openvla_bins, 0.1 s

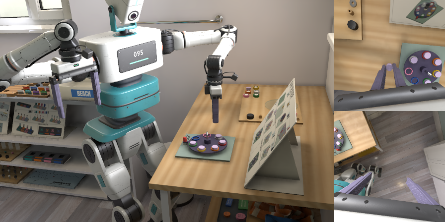R -291 -12 1201, 7 92 39, -72 32 -61, 128. L 217 33 1596, 7 91 40, -5 41 -91, 24. Base. Camera 748, -7 -92 -40

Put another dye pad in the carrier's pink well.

128 128 128 128 128 128 255 120 135 117 128 128 128 28 128 128 128
